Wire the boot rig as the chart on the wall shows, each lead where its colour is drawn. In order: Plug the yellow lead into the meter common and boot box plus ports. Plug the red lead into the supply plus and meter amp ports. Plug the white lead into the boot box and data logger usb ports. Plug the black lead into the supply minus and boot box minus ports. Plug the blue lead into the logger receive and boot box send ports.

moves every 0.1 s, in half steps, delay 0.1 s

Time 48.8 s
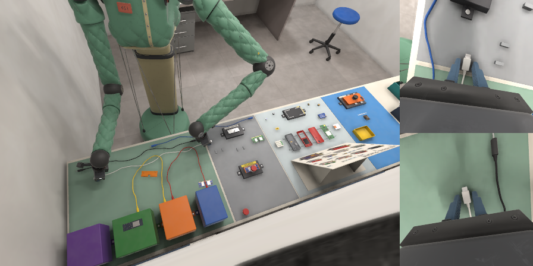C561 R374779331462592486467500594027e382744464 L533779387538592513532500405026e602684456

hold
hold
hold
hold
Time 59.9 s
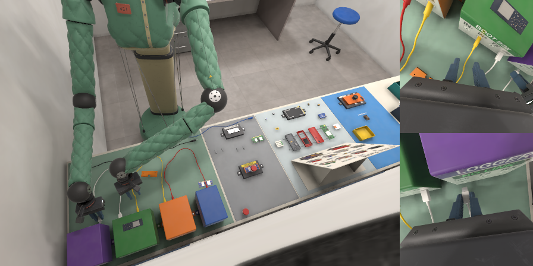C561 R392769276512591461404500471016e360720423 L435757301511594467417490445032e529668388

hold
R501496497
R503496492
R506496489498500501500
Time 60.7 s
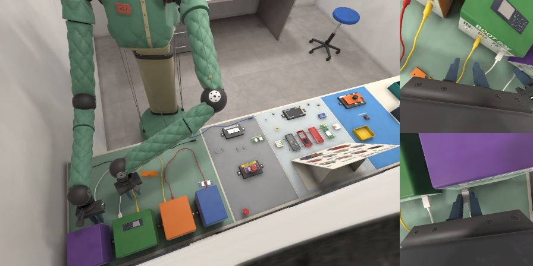C561 R393769272512591461404500471016e362717419 L434757301511594467417490445032e529668388

R506496480
R508496479
R506496480
hold
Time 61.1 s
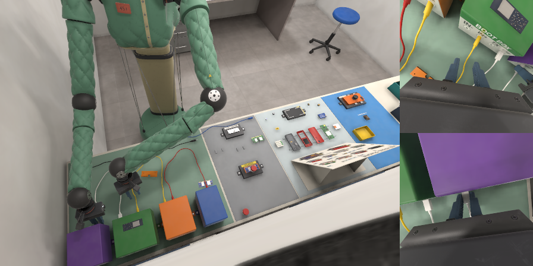C561 R394769271511592462404500471016e363715416 L434757301511594467417490445032e529668388

R505496482
hold
hold
R502496495
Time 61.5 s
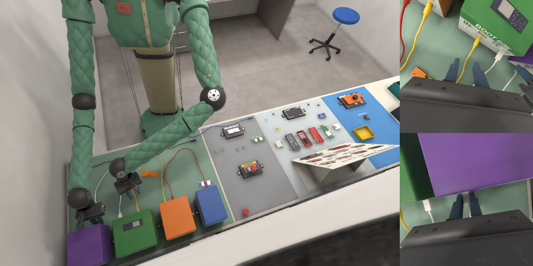C561 R394769271511592463404500471016e364715416 L434757301511594467417490445032e528669388

R500496504
R499496507
R501496506497500499500
hold
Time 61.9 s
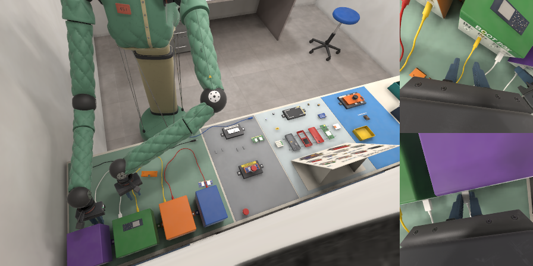C561 R394769271511591461404499471016e362717418 L435757300511594467417490445032e529668388

hold
R501496506500500500516
hold
hold
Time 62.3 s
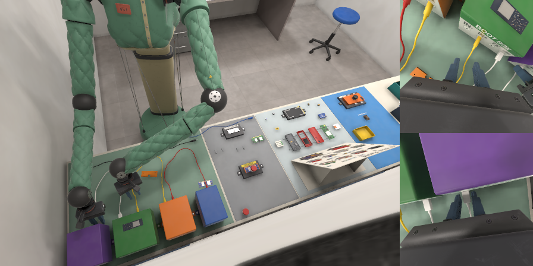C561 R394769271512591460404499471032e362717419 L435757301511594467417490445032e529668388

hold
hold
R501496502
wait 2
R500488504 L507496510500496500500
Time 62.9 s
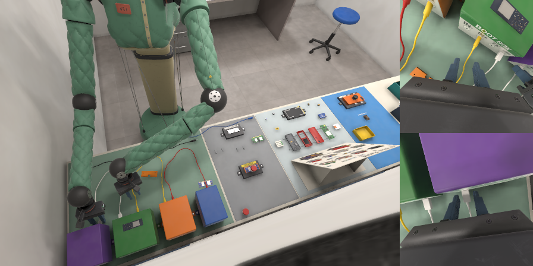C561 R393769271512591461404500471032e362717419 L434757301511594467417490445032e529668388

R498480510 L515496519499492503500
R493468519499506498500 L529496535497488503500
R488462527500512496500 L541496552498482505500
R482460537503518492500 L551498565496476506500
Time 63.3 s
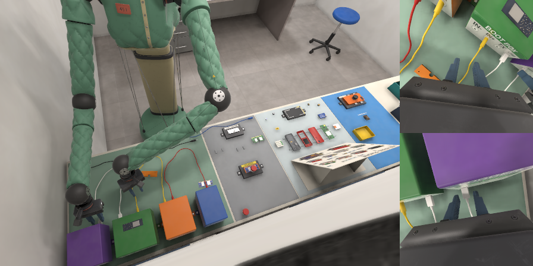C561 R392763274511591460403501475032e360719422 L440757307512594467423488438032e537669391

R474460545504524489500 L556498571496474506491e557526533
R470468551502530490500 L557500573497472503500
R466480555502536490491 L561500576497472503500
R463490559502536490500 L560500574497472503500
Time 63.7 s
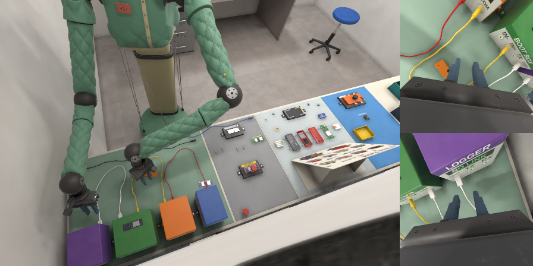C561 R386757285509591460400509496032e358726431 L452757323515593467437483424023e552673399

R461496559501536493500 L560500574498472501500
R460498562501538493500 L558500575498470501500
R460498562501538493500 L558500575498472501500
R459500565499538494500 L561498576498470501500
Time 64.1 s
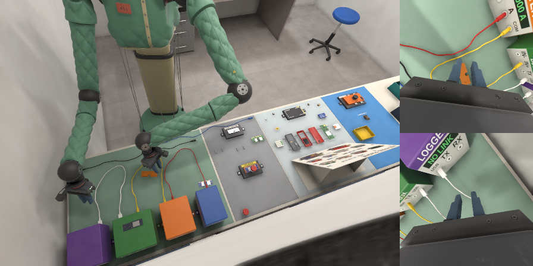C561 R377757298504591458404515524023e358734444 L465757338520593469455481413023e565676407

R463500563500536496500 L558500575498472501500
R461500564502536495500 L558500575498472501500
R461500564501536493500 L559500576498472501500
R459500565499536494500 L558498575496472502500
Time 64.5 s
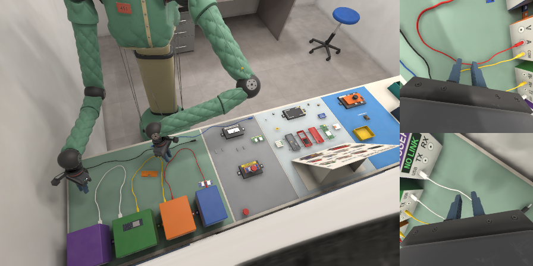C561 R369757311497591459414519548023e360740456 L477757354525593472474479406023e576678417

R459500565500538496500 L558500575496470502500
R461500564502538495500 L557500573498470501500
R461502564501536493500 L556502575498472501500
R457504566501538493500 L556502575498472501500
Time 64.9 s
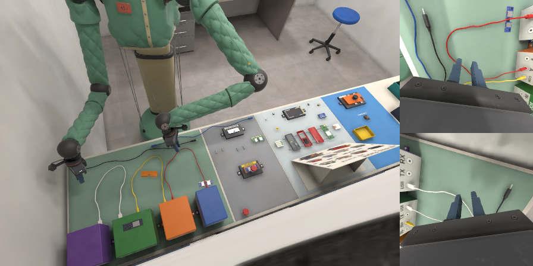C561 R361758325490591461431522569023e365744467 L490758369530592476495476403023e587679429

R460504562500536496500 L553506573500472500500
R459512565501538497500 L554514570500472500500
R458520563501536497500 L549520565502476499500
R462524557502534499500 L544522559503478497500
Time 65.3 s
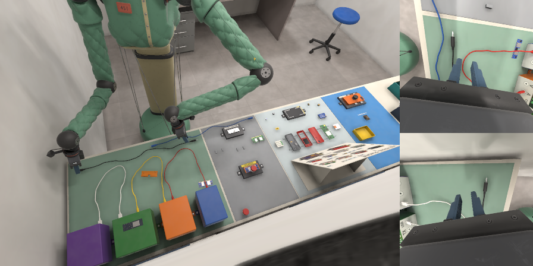C561 R353760338483592465453524585023e370747478 L502761384533593482514476404023e596679440

R467524548501528502500 L533518549501480497500
R476520535501522502500 L525514537501486497500
R487514524500514500500 L515508524502492499500
R492502510 L505504511
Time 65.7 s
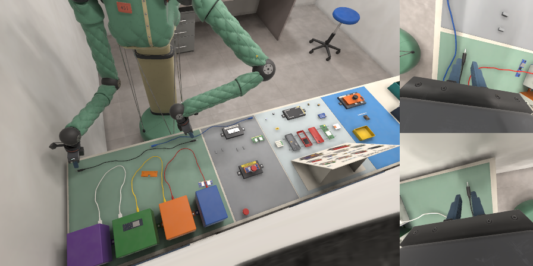C561 R348765345477592469468523592023e374749484 L507765392536592487524477406023e599680445

hold
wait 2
L499496503
R499498503
R496500502 L496496502
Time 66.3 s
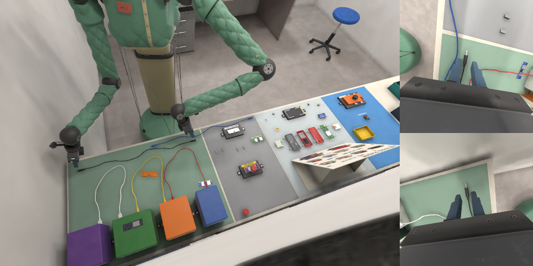C561 R347765346477592469468523592023e374749484 L508765392536592487524477406023e599680446

hold
hold
hold
R498504501503502503500 L500504500504498498500
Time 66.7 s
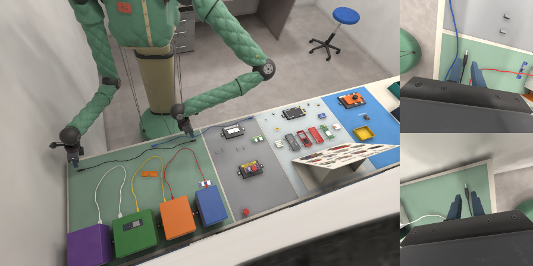C561 R347765346477592469468523592023e374749484 L507765392536592487524478406023e599680446

R499510498509502505500e493494475 L501512497509498500500
R500522491516504510500e491492460 L502522495517496499500
R499532487522506514500 L503532492524496500500
R500538487522506514500 L504536489526496499500
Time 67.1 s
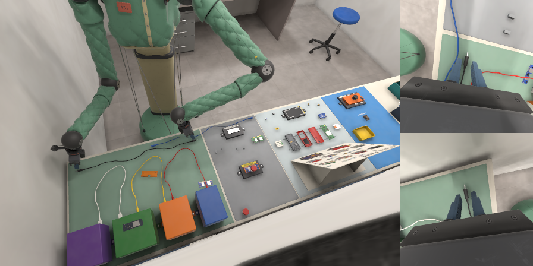C561 R347770344469593479470511595023e373748478 L508770391537593499526489404023e596682443

R500534489518506511500 L505534491522496499500
R500530496512504508500 L500530496515496500500
R500524500506502504500 L498526501
R500518504 L499516503502500499500
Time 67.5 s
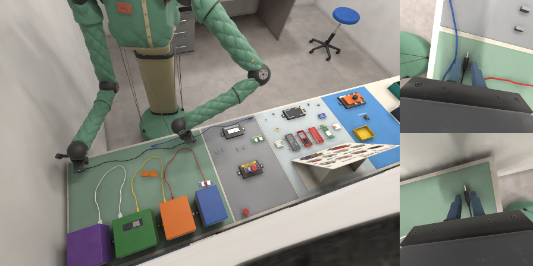C561 R347777342463592490472500596023e373746473 L509777389537592511529500404023e593685441

R499510503 L500508504
R498504501 L498502501
hold
hold
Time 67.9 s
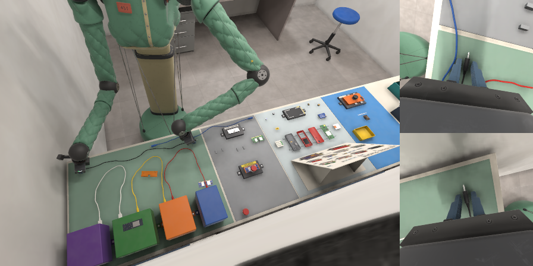C561 R348779342463592490472500596023e373746473 L509779389537592511528500404023e592685441

hold
hold
R499498503500500500477 L498498501500500500477
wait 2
L497498503
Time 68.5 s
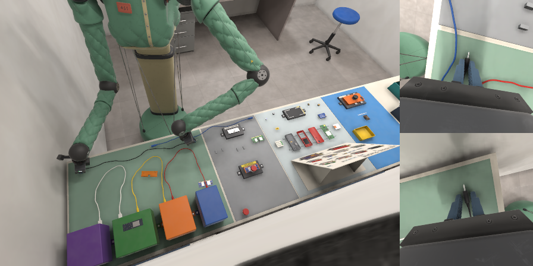C561 R348779342463592490472500596010e373746473 L509779389538592511528500404010e592685441

hold
hold
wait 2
R498490501497498499500 L498490501497502499500
R500478500495496498500 L498480501495504498500
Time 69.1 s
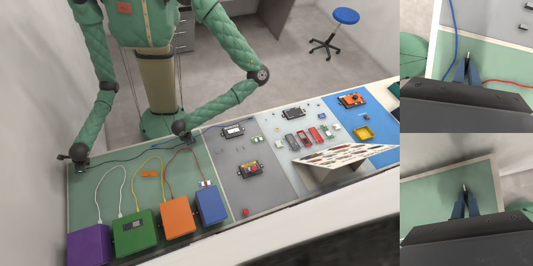C561 R348778342463592489472500596010e373747473 L509778389538592511528500404010e592685441

R506458499491490495500 L498460496490510498500
R514436496488484492500 L499442494487518500500
R522416495484478490500e488500503 L500424489484524499500
R532402492483474486500e487500500 L499412487481530498500
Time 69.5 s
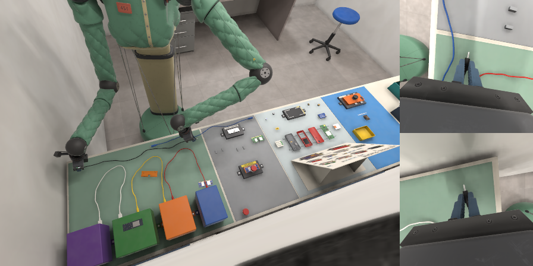C561 R351766341470593478462510592010e372747476 L509768387539592498517491402010e596680441

R545402493484470485500 L496408482483532497500
R556410492488470488500 L495414478486532498500
R570420490491470491500 L494422472488534499500
R583428489493470490500 L494428468488536499500
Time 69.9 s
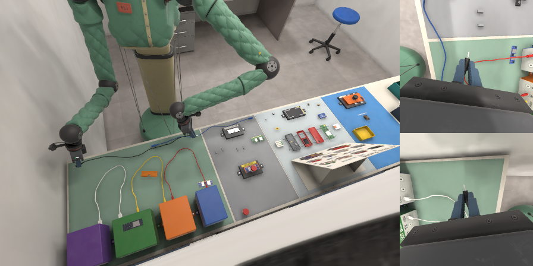C561 R363747339484592464444522580010e372747475 L509750382537590478492479402010e602670440

R592432489496470491500 L493430466491536500500
R595432492496470491500 L492432464493536499500
R593436493497470493500e519488460 L490434463493538499500
R593442493498472495500e519486459 L490438463493536499500
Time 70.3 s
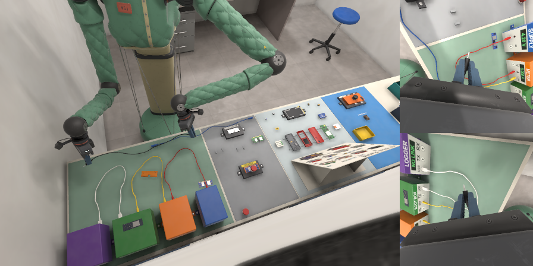C561 R383733336498591459430528565010e377745469 L507736374529588463466474410010e605661440

R597450491498472496500 L490442463495536498500
R600458492497472499500 L489448461496536495500
R604466492498474501500 L489458457497536493500
R606474491499474503500 L491466456500536491500
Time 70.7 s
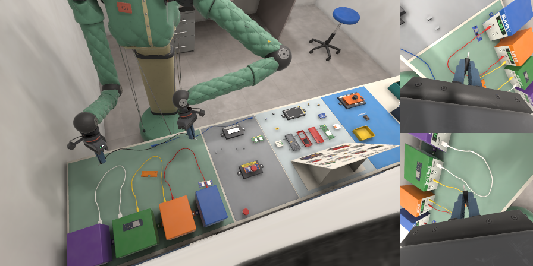C561 R408724334507591459417529548010e383743462 L505725364520586453440473425010e607654439

R605478490498474505500 L492470453501534488500
R605482490498474505500 L491474451503534488500
R591498483498472505500 L492490453503534488500
R573518473497470508500 L497508451504530489500
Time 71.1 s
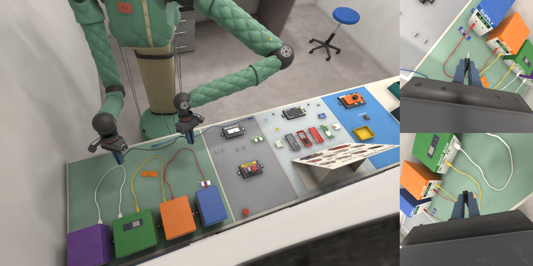C561 R427722331511591459409525532010e388740455 L504722355516586451423480439010e606649435

R551544463499468512500 L503536448507526490500e484496474
R535562456497466512500 L507558444507522492500
R523578448498466514500 L512576444510520493500
R517582446498466514500 L513582446510520493500
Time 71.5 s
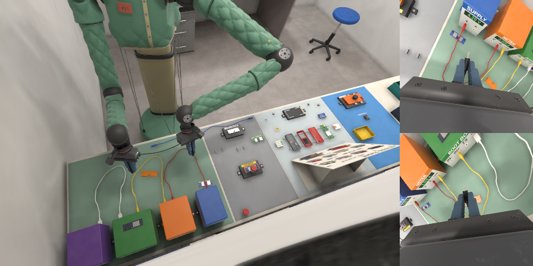C561 R436735321511591461402516509010e385738449 L506733343513588454413488453010e603650430

R518582448498464514500 L515586445510520493500
R517582446498464514500 L515586447510518493500
R517582446498466514500 L515584445510518493500
R517580446497470512500 L515582445508516494500
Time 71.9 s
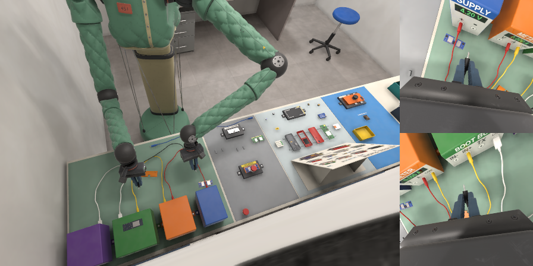C561 R441753309511592463401505484010e380733440 L510752330512591459407496465010e596655424

R515574447498476510500 L516574444506512495500
R514564448498484505500 L514562450504508498500
R510546454499492503500 L513544457502504499500
R509530463 L510528465
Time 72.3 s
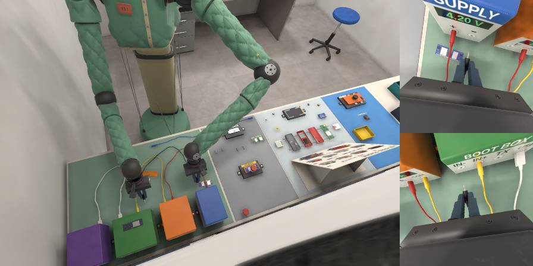C561 R444767298511593464404500471010e382728432 L513767319511592462404499471010e589660419

R506510475 L504510476
R501502488 L501500488
R498498496 L500496496
hold
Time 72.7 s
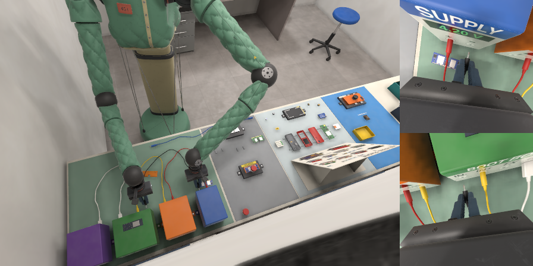C561 R446769294511592464404500471010e384726429 L514769315511592462404499471010e587661418

hold
hold
R498496496 L501498497
R500494491 L503498492e482502484
R502494486502500499500 L503496488502500499500
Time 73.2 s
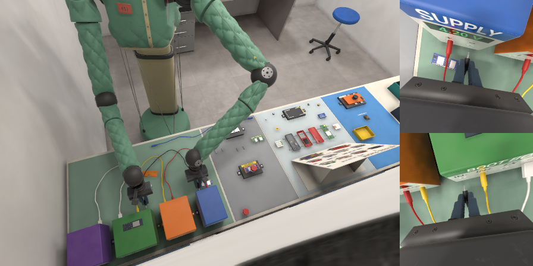C561 R446769293511592463404500471010e385725428 L515769314511592462404499471010e587661417

R502496486 L502496486
R501496484 L503498483
R503496483 L503496483
R505494482 L504494480
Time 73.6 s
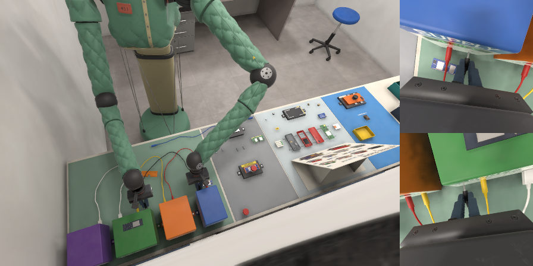C561 R447769290511593465404500471010e387722425 L516769310511592463404500471010e585660415

R506494480 L507494477
R504494480 L505494478
R504496480 L507496477
L504496480
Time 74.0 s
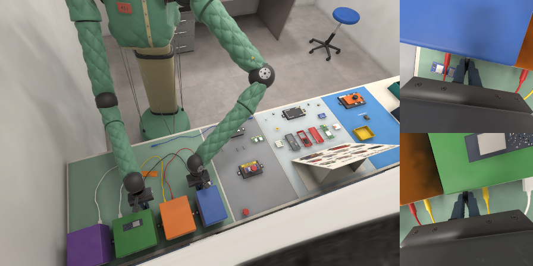C561 R448769287510594466404500471010e389719421 L516769308511593464404500471010e583660414

hold
hold
R498494496 L500496496
R497494503 L498496505
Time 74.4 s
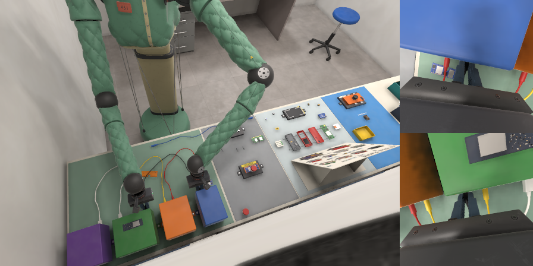C561 R448769287510594466404500471010e389719421 L516769308511593464404500471010e583661414

R496494506 L497496508
L499496507497500499500
hold
L498496505
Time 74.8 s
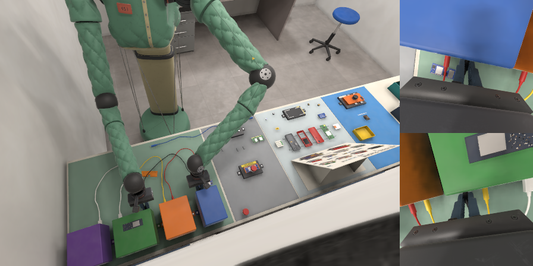C561 R448769287511593465404500471010e388721423 L516769308511592463404500471010e585660415

R498494505500500500517 L498496505500500500517
hold
hold
hold
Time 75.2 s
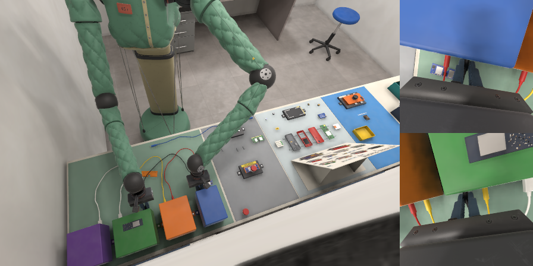C561 R448769287511593465404500471026e388721423 L516769308511592463404500471027e585660415

hold
hold
hold
hold
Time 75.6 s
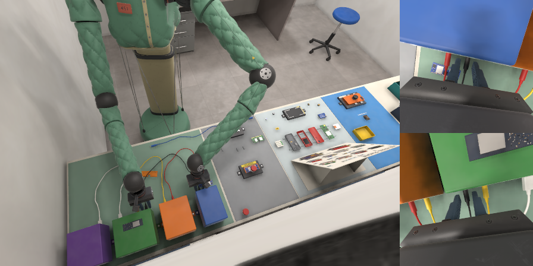C561 R448769288511593465404500471027e388721423 L516769308511592463404500471027e585660415

hold
L497496503
L496496502
hold
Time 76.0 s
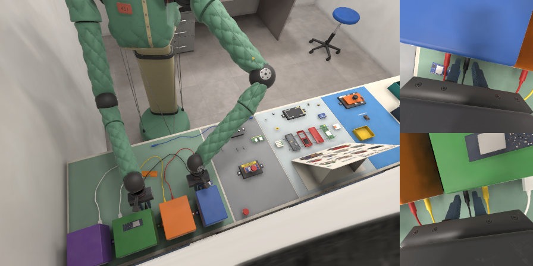C561 R448769288511593465404500471027e388721423 L516769308511592463404500471027e584660415

R496498502
hold
L499496503
R498490505 L498490505
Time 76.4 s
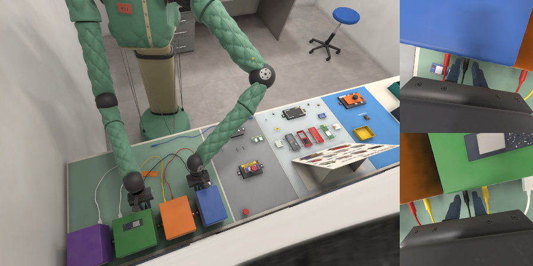C561 R447769288511593465404500471027e388721423 L516769308511592463404500471027e584660415

R497482508 L499480512
R497472517499504498500 L504468524498496501500
R497464528499508498500 L517460538499490503500
R499462540500516496500 L535458557498482505500
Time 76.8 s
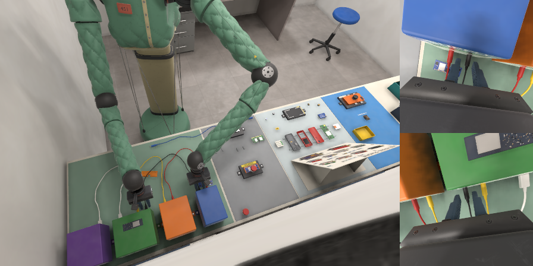C561 R447764291510593464404501474027e387723426 L518764313512592463405499468027e589658418

R500462548503522492500 L549460570497476508500
R501468556502526490500e509520529 L559468581498472510500
R502476558502528490495 L562478584498470510495
R500486562501530493500 L564488587496468506500
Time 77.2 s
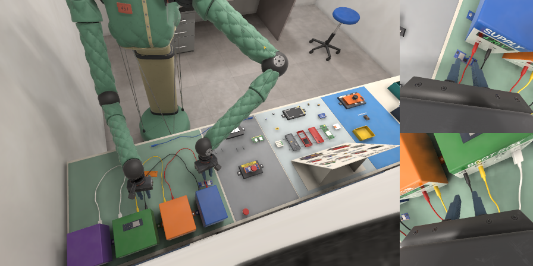C561 R447758302510593464401507491027e387729435 L530758328513592463414492450026e603654432

R499490566501532493500 L566492591497468503500
R497496570499532494500 L562496593498468505500
R497498570500532496500 L562498593498468505500e542484564
R498500569500532496500 L562500593497470503500
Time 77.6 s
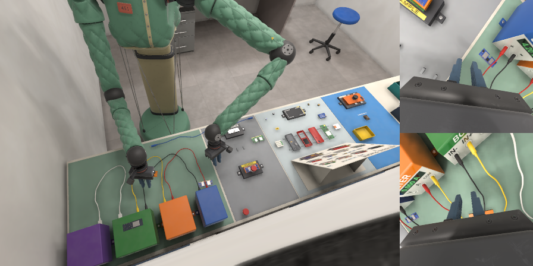C561 R448757318505592462402512517022e391737448 L545757350518592465430487430022e614651448

R499500571500532496500 L565498594497468503500
R497500572500532496500 L565498595497468503500
R497498572500532496500e523516555 L563498595497468503500
R497500572499532494500e495514542 L563498595497468503500
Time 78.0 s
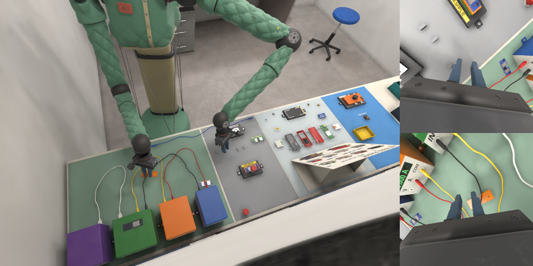C561 R448757331500592461408515537022e396742462 L558757367523592467446484417022e623646465

R497500570498532495500e489514538 L562498593498468505500
R496500568500532496500e509514544 L562498593498468505500
R497500572500532496500e523512551 L563498595497468503500
R499500571500530496500e513510549 L563498595497468503500
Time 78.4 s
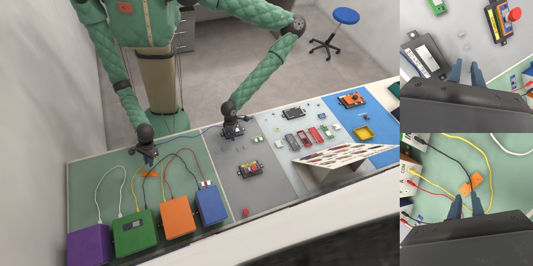C561 R447758345494592461420519557022e395746474 L571757387527592471468480407022e629639481

R498500573500530496500e511508548 L563498595497468503500
R497498570500532496500e506508543 L563498595497468503500
R497500572500532496500e509508544 L562500593497468503500
R497504572500532496500e505508544 L561502591497470503500
